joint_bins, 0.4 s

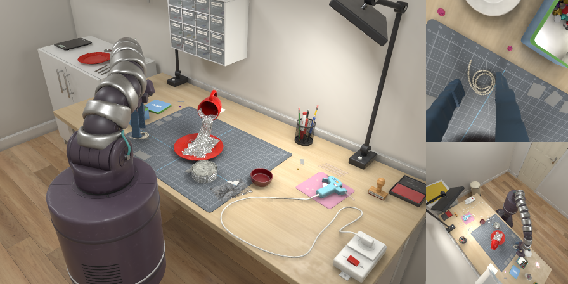R joints 19 27 -16 8 5 21 106, 723 31 786, 8 -1 -100, 99 -10 8, 69. Torso joints 207. Camera -802 -296 1665, 84 0 -54, -1 -100 -1

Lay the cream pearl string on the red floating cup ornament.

127 131 129 128 124 126 132 152 128
